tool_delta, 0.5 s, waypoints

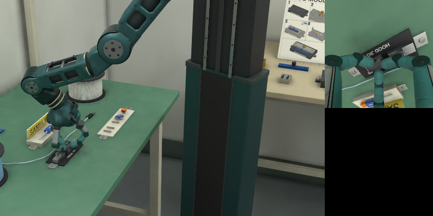R -281 803 1327, 1 100 1, -98 1 -21, 18, tips 0 -19 137, 12 7 135, -15 9 137. Base. Camera 1618, 1 45 90, 100 -2 0

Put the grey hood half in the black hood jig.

R498499501500500500497t500502499i501500500m502497498 B500500500
